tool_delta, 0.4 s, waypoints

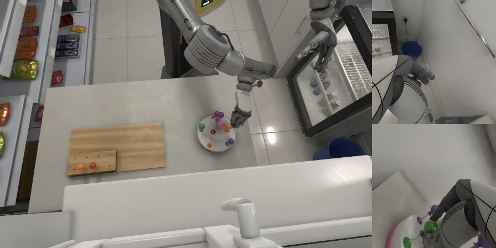R 233 854 333, -33 85 -40, 10 -39 -92, 12, tips 15 29 134, 17 66 135, 7 49 68, -11 46 60. L 464 610 470, -35 65 -67, -90 -44 4, 104, tips 9 10 133, 25 -112 135, 6 -113 135, -11 -113 131. Base. Camera 950, 2 93 36, 100 -2 0

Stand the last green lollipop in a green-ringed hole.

R500500500499501498503t500498500i500502500m500500500r500500500 L500500500500500500500 B500500500
